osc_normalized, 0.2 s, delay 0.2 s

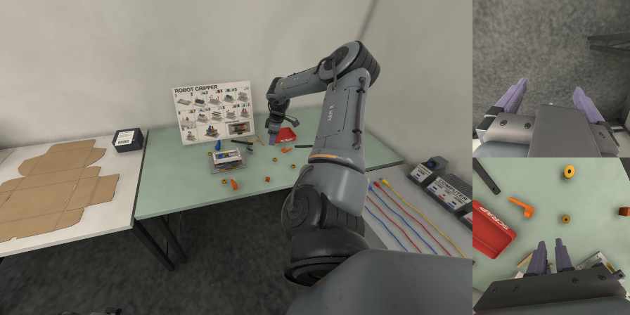R 62 -795 888, 0 0 -100, 23 97 0, 20. L 488 -49 775, 0 0 -100, 0 -100 0, 94. Base. Head -84 44. Camera 169 -82 1447, 8 -72 -69, -99 -10 0

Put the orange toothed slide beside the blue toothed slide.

[-0.154, -0.065, -0.075, 0.003, 0.009, -0.337, 0.58, 0.000, 0.000, 0.000, 0.000, 0.000, 0.000, -1.00, 0.000, 0.000, 0.000, 0.000, 0.000]
